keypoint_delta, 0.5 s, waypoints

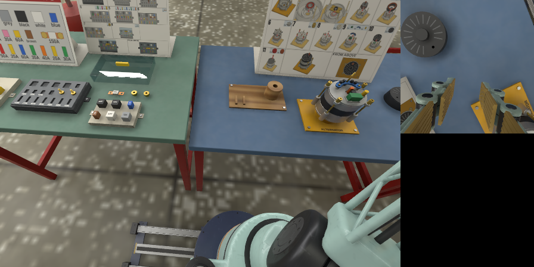R 782 444 531, -2 100 -2, -62 -3 -78, 47. Base. Camera 1443, 0 85 53, 100 0 0

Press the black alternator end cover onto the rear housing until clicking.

R614539534488498515521501495
